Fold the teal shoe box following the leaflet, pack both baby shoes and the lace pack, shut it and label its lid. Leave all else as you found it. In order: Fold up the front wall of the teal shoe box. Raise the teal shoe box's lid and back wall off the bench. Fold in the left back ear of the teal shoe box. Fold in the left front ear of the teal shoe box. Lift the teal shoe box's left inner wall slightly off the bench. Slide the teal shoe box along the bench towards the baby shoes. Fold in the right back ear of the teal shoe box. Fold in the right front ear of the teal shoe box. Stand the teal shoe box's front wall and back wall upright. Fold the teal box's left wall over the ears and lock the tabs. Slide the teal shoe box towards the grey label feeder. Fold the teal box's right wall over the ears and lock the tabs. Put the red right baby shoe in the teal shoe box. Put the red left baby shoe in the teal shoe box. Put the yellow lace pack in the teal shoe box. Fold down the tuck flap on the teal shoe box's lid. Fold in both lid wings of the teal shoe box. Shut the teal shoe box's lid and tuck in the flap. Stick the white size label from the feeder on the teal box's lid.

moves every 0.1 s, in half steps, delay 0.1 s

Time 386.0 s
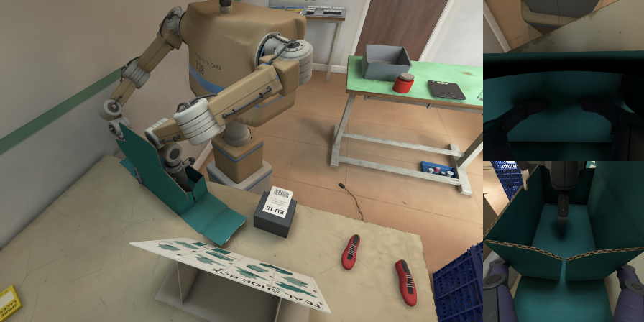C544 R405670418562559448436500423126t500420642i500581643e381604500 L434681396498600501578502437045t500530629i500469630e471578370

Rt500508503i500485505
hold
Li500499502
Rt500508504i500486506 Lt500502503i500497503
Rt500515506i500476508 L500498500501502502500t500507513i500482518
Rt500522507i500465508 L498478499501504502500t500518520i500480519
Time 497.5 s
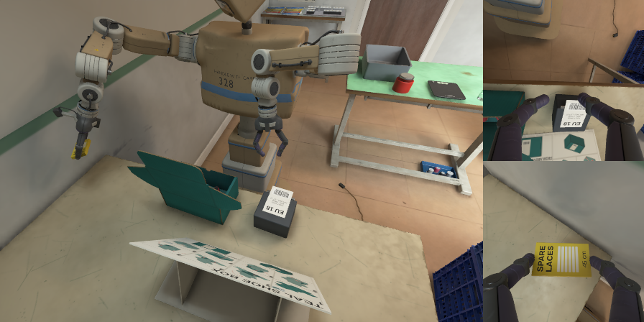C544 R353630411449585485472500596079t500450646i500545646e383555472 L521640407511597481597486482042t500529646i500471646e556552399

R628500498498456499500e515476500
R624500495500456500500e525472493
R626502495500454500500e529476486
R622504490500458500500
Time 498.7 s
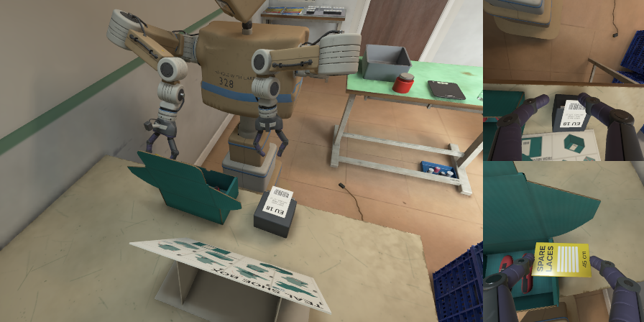C544 R426637396473584452413500549079t500450646i500545646e408550455 L521640407511597480597486482042t500529646i500471646e556552399

R611520463498472499500
R611518463498472499500
R604518466498474499500
R569510478498482499500
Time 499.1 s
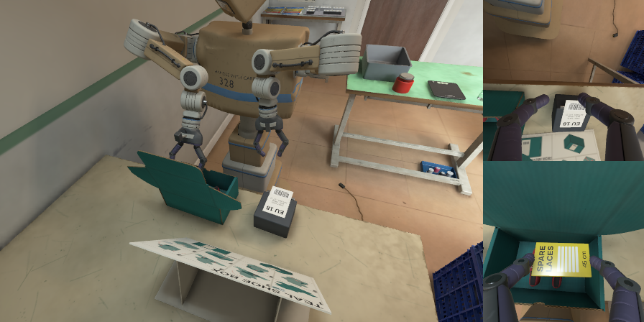C544 R449642388482583448405500531079t500450646i500545646e423555448 L521640407511598480597486482042t500529646i500471646e556552399

hold
hold
hold
hold
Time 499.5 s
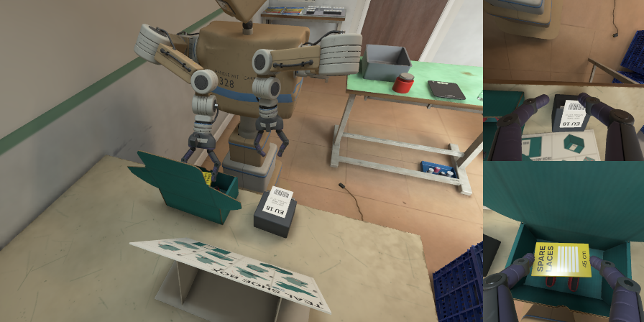C544 R458643385487583446403500523079t500450646i500545646e428557446 L521640407510598480597486482042t500529646i500471646e556552399

hold
R497498503
R494498505
hold
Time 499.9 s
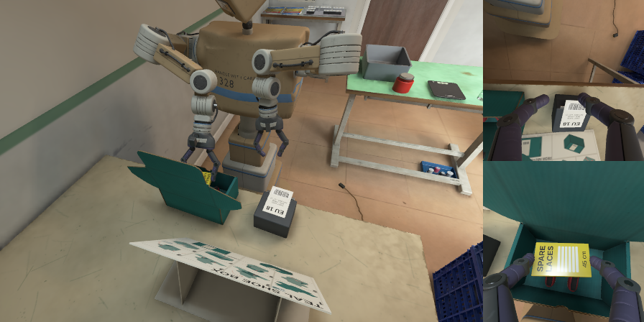C544 R458643385487583446403500523079t500450646i500545646e428557446 L521640407510598481597486482042t500529646i500471646e556552399

hold
hold
R501520504
R500544506
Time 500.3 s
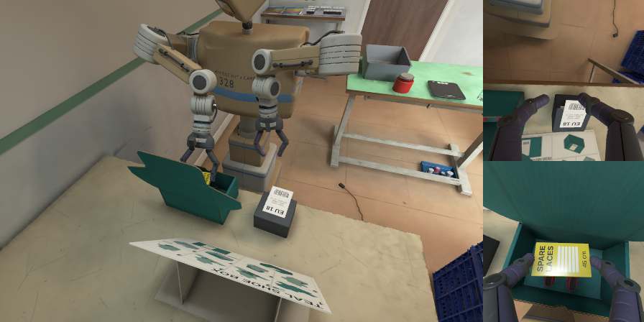C544 R457644385487583446403500524079t500450646i500545646e427557446 L521640407511598481597486482042t500529646i500471646e556552399

R500560506
R499560504
R498564501
R496566499
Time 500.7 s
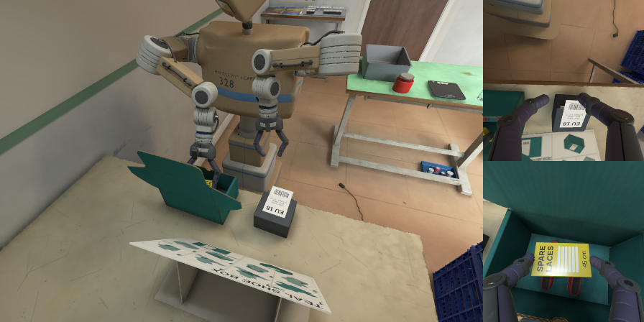C544 R457656386487583446403500524079t500450646i500545646e428564444 L521640407510598481597486482042t500529646i500471646e556552399

R499552498
R499538502e498544491
R499524504e491536495
R499516504e488532497
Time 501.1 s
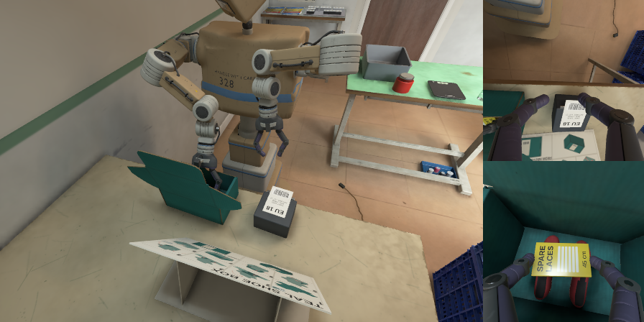C544 R457667385487583446403500524079t500450646i500545646e429573442 L521640407510598480597486482042t500529646i500471646e556552399

R499506502
R499500502
hold
hold
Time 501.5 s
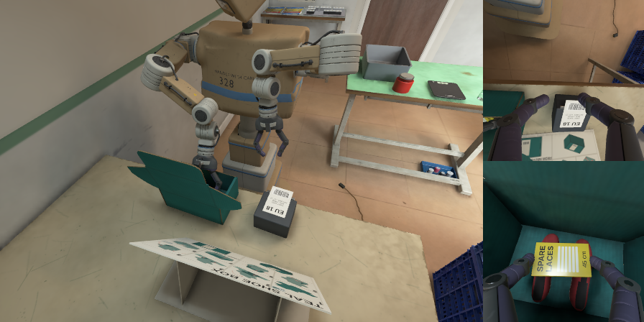C544 R457668385487583446403500524079t500450646i500545646e427577441 L521640407511598481597486482042t500529646i500471646e556552399

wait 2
R499498502t500506500i500491500
R499500502t500499500i500500501
Rt500498500i500502500
Rt500496500i500504500
Rt500493500i500508500
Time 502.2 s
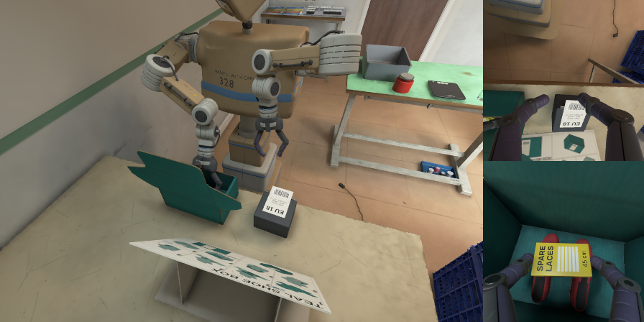C544 R457669385487583446403500524083t500448646i500547647e427578441 L521640407511598481597486482042t500529646i500471646e556552399

Ri500508500
Rt500499500i500505500
hold
hold
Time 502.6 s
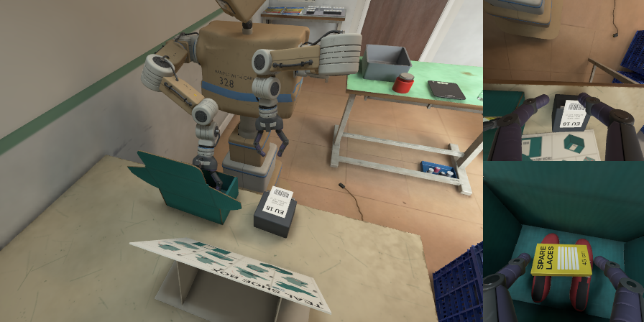C544 R457669385487583446403500524095t500443646i500555647e427578441 L521640407511598481597486482042t500529646i500471646e556552399

R499486504t500499500i500501500 L479466471513496520500t500507500i500493500e567476505
R499470504t500499500 L457434440528490541500t500517500i500483500e619462514
R501436502 L446414420534488556500e628484512
R499408504i500501500 L444414419533488558500e598518501
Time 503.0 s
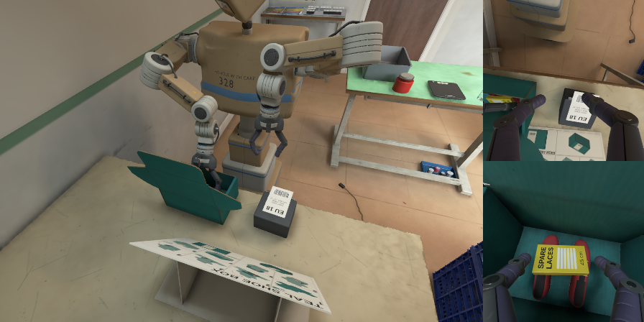C544 R457665385487583446403500523095t500443646i500555647e427576441 L515632399493600493599506486061t500539646i500462647e568548400

R480394519 L444416419534488556500e566532494
R465398534 L448420422532490553500e542534491
R471436529 L466452453520494533500e517522492
L486480483506496514500
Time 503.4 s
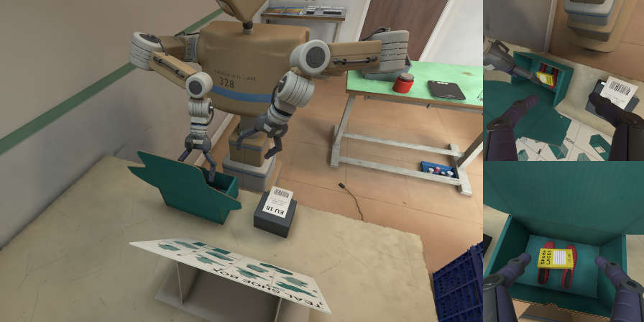C544 R453645389487583445403500523096t500443646i500556647e421562445 L504615383457589514590543499075t500546646i500454646e583552400

hold
hold
hold
hold
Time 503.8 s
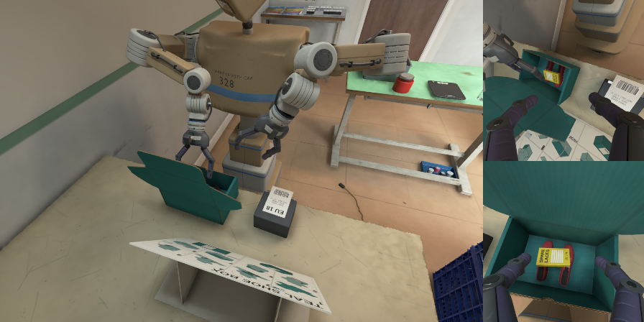C544 R453644389487583446403500523096t500443646i500556647e420560446 L503615382455588514589546500075t500546646i500454646e584553399

L496498505
L494498507
hold
hold
hold
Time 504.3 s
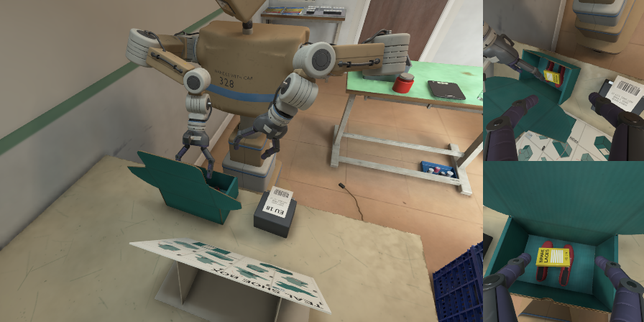C544 R452644389487583446403500524096t500443646i500556647e420560446 L502615383455588514589546500075t500546646i500454646e584553399

R487496509506526487500t500509500i500493500 L469490464515496521500
R475496516514552473500t500512500i500489500 L441484424529492544500
R468498518518564466500t500511500i500489500 L427484400534488554500
R468500518518566466500t500507500i500489500e481496507 L426482397534486556500
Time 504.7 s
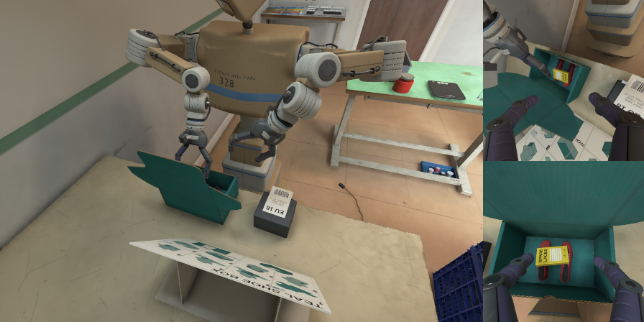C544 R450644391486586452408507540084t500450646i500551647e418560447 L496613376443580521582557507075t500546646i500454646e582558397

R467498520518564468500i500496500e481492509 L425482401534486556500
R467496520518564468500t500503500i500495500e478492510 L431484409532488555500
R467496520518566466500t500494500i500498500e469500512 L456490443520492537500e426560491
R467496520516566465500t500504500i500484498e463508512 L483496480e471530498
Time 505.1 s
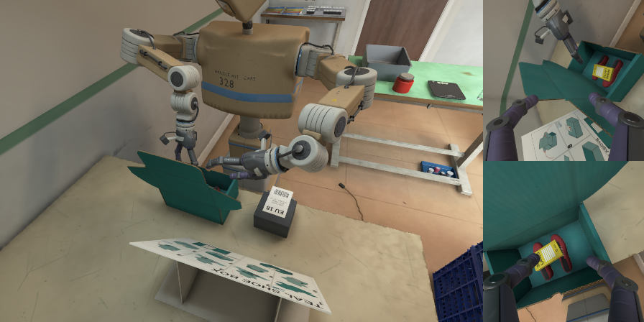C544 R444645394489594469438518577069t500457646i500542647e414559448 L481609356417547531555578530075t500546646i500454646e565572392

R467496522516564465500t500504500i500498500e457516512 Le496508499
R467498522518564466500t500511499i500489498 L500496506
R465500519518564466500t500502500i500506501
R465500519518564468500
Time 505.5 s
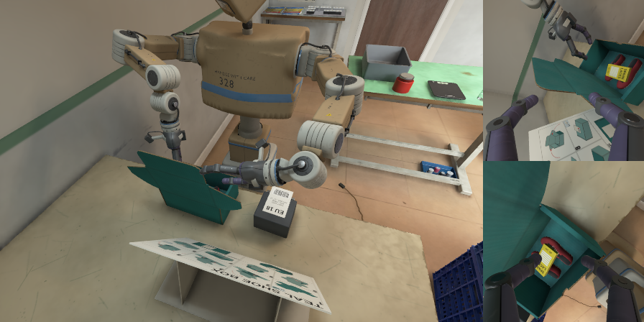C544 R438645398502599483484517597057t500461646i500534646e405561452 L479609353414540531549580533075t500546646i500454646e563575391

R467500522518564468500
R469500520515558469500t500499500i500503500
R479500515511538478500
R491498508505514491500
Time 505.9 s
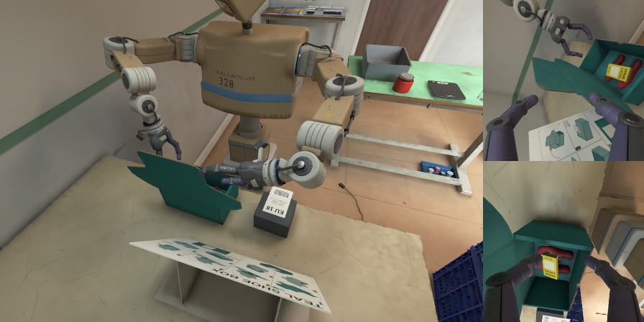C544 R431645402519598490531503595062t500460646i500539647e394567457 L479609352414540531549580533075t500546646i500454646e563575391

R501496502
hold
hold
hold
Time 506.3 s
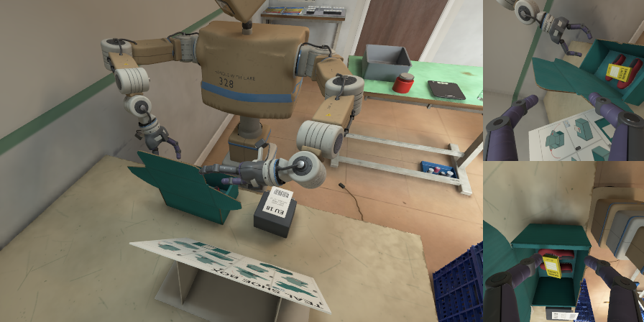C544 R430645403523597491537500593062t500460646i500539647e392568457 L479609352414540531549580533075t500546646i500454646e563575391

L503496505
R503498503
hold
L502498507
hold
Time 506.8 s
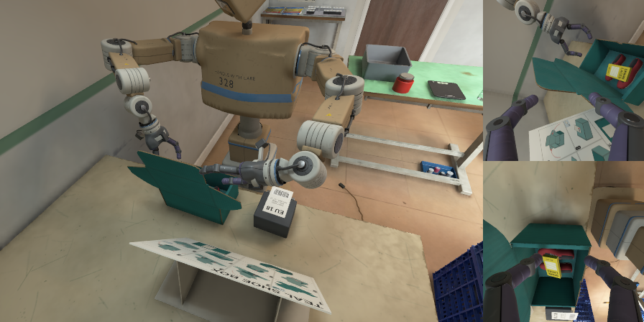C544 R431645403522597491537500593062t500460646i500539647e392568457 L479609352414540531549580533075t500546646i500454646e563575391

hold
R499514502 L476508512
R498530501 L453518518498500499500
R498534501 L439524522496500499500
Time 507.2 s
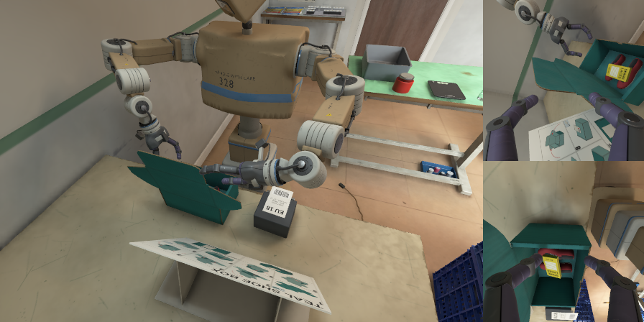C544 R431646402522597491537500593062t500460646i500539647e392568457 L478609353414540531549580533075t500546646i500454646e562576391

R499526502 L446518522490502497500
R501518502 L463510520477506493500
R501516504 L482498513465510492500
L495496509462508495500
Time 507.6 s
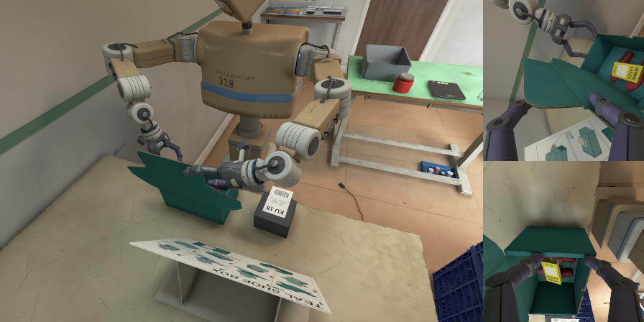C544 R431651402523597491537500593062t500461646i500539646e392571457 L467614356415544530552582526075t500546646i500454646e556577392

L499496510464504502500
L502498513463502506500
Ri500500502 L503496518457502506500
L503498524450502506500t500501500
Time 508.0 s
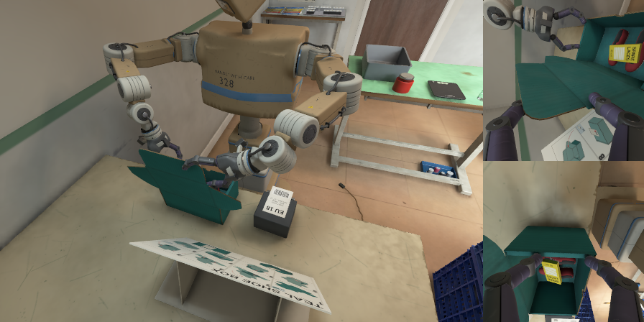C544 R431651402523597491537500593062t500460646i500539646e392572456 L466614358416551520552585502076t500546646i500454646e563574391

L504498528443500509500
L506502531440502507500
L505504533436504504500
Ri500500502 L503510532435508502500e536496506
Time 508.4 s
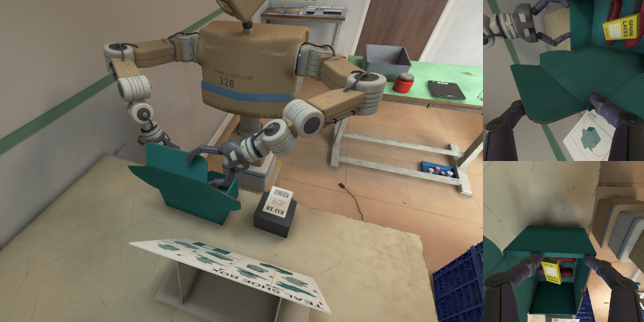C544 R431651402523597491537500593062t500460646i500539646e392572456 L467614363414550502548583471076t500546646i500454646e577574392

L503512532434510497500i500501501e526494505
Rt500500501 L503516532438512490500e512490503
L504518530440512483500e495478503
Ri500500502 L501518525452514471500t500502499e477464502
